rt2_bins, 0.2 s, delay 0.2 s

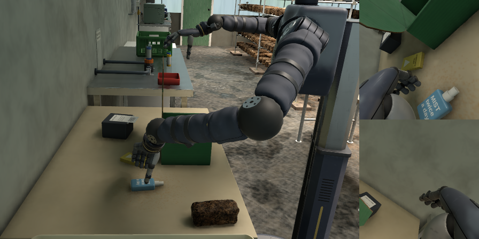R 546 -316 1154, 38 19 -91, 86 29 42, 96, tips 15 -12 123, 21 106 124, 4 106 125, -13 107 122, -28 104 102. L 493 296 859, 21 7 -98, -39 92 -2, 74, tips 15 -3 124, 21 -93 126, 4 -91 125, -12 -91 122, -28 -92 108. Base. Camera 196 1180 1406, 20 -91 -36, -97 -23 4

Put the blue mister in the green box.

0 128 128 128 128 128 128 0 128 128 128 128 128 128 128 128 128 128 128 128 128 128 128 129 128 119 128 128 128 89 128 128 128 128 129 128 128 130 128 128 130 128 128 129 128 128 128 128
